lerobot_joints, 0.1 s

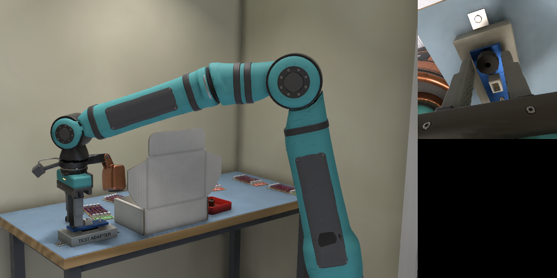R joints -3 8 102 0 71 133, 720 29 58, 0 0 -100, 76 -65 0, 33. Camera 77 1273 498, 23 -96 -17, -97 -24 2
{"j1.pos": -2.6, "j2.pos": 7.7, "j3.pos": 101.5, "j4.pos": -0.1, "j5.pos": 70.6, "j6.pos": 132.8, "grip.pos": 30}

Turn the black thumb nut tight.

{"j1.pos": -2.6, "j2.pos": 7.8, "j3.pos": 101.4, "j4.pos": -0.2, "j5.pos": 70.8, "j6.pos": 132.7, "grip.pos": 35}
